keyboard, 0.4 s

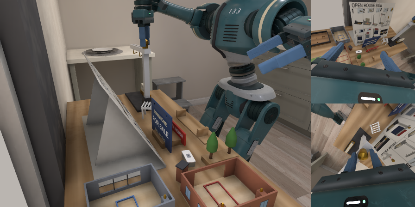R -43 106 854, 2 100 -1, -28 0 -96, 38. L 221 92 443, -82 54 19, 21 -3 98, 110. Base. Camera 394, 0 40 92, 100 1 0

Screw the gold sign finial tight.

R> k1 q48
